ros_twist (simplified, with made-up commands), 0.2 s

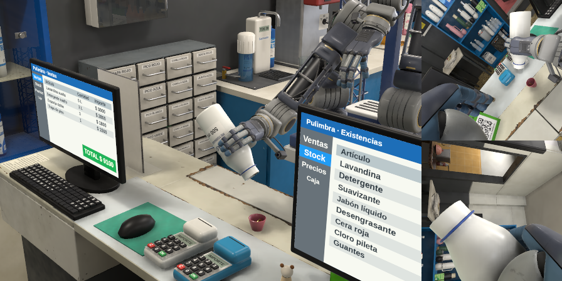R 805 22 178, 84 -26 -48, 53 59 60, 50, tips 13 9 104, 17 72 105, 3 71 105, -10 70 102. L 526 167 334, 0 0 -100, -100 0 0, 81, tips 13 10 103, 18 -89 104, 3 -89 105, -11 -90 102. Camera 1671 893 697, -63 -68 -37, -73 68 -1

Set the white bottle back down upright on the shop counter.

right_twist: {linear: {x: 0.016, y: -0.099, z: 0.038}, angular: {x: 1.26, y: 0.15, z: 0.00}}
right_gripper: {position: 0.035}
right_thumb: {thumb_x: 0.000, thumb_y: 0.000, thumb_z: 0.000}
right_index: {index_x: 0.000, index_y: 0.000, index_z: 0.000}
right_middle: {middle_x: 0.000, middle_y: 0.000, middle_z: 0.000}
right_ring: {ring_x: 0.000, ring_y: 0.000, ring_z: 0.000}
left_twist: {linear: {x: 0.000, y: -0.001, z: 0.000}, angular: {x: 0.00, y: 0.00, z: 0.00}}
left_gripper: {position: 0.081}
left_thumb: {thumb_x: 0.000, thumb_y: 0.000, thumb_z: 0.000}
left_index: {index_x: 0.000, index_y: 0.000, index_z: 0.000}
left_middle: {middle_x: 0.000, middle_y: 0.000, middle_z: 0.000}
left_ring: {ring_x: 0.000, ring_y: 0.000, ring_z: 0.000}
